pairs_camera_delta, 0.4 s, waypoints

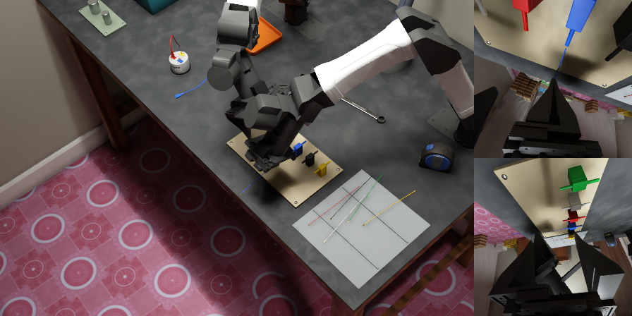R 54 -75 1340, 45 82 36, 77 -56 31, 75. L 70 24 1327, -40 67 63, 64 69 -33, 1. Camera 1933, -9 -59 -81

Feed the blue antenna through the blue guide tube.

L: position x=+2 y=-1 z=+0 rotation rx=+0.1 ry=-0.1 rz=+0.0 grip=-1
